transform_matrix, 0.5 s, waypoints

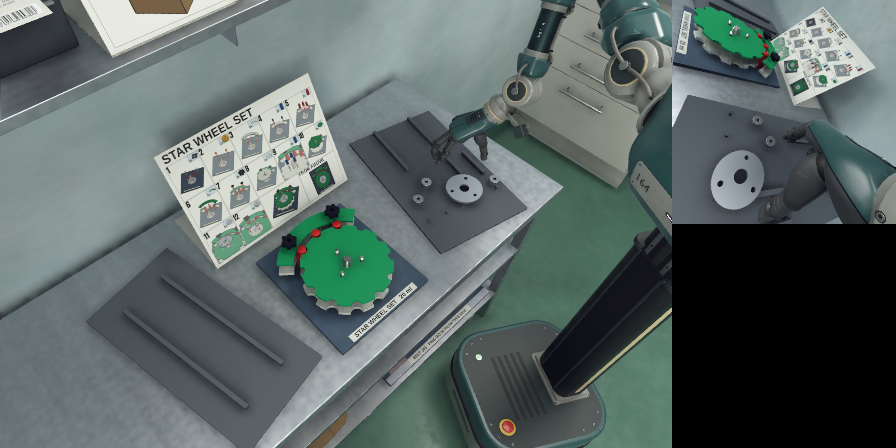R 213 -404 881, -2 -1 -100, 98 -20 -2, 96, tips 15 -12 123, 24 101 126, 6 107 125, -10 41 66, -22 40 59. Base. Camera 719 400 1812, -14 -58 -80, -98 22 1
matrix: 0.204 0.979 -0.024 0.213 0.979 -0.204 -0.011 -0.404 -0.016 -0.022 -1.000 0.881; gripper: 0.096; thumb: 0.015 -0.012 0.123; index: 0.024 0.101 0.126; middle: 0.006 0.107 0.125; ring: -0.010 0.041 0.066; little: -0.022 0.040 0.059
base: 0.000 0.000 0.000

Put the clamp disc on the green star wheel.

matrix: -0.005 0.999 -0.035 0.198 1.000 0.005 -0.019 -0.371 -0.019 -0.035 -0.999 0.828; thumb: 0.015 -0.012 0.122; index: 0.024 0.105 0.124
base: 0.000 -0.001 0.001
